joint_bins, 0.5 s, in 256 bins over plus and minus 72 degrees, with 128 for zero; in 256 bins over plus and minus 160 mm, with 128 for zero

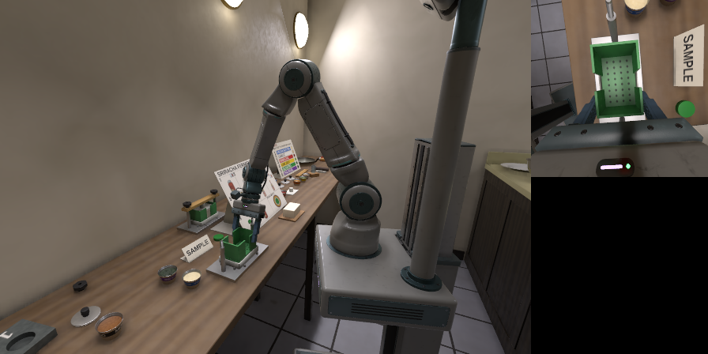R joints 1 23 -18 135 53 34 -135, 422 -35 76, 12 32 -94, 94 -34 0, 72. Torso joints 564. Base. Camera 226 736 516, 15 -95 -27, -99 -15 -1

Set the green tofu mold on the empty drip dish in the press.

130 131 130 128 132 126 123 147 128 128 128 128
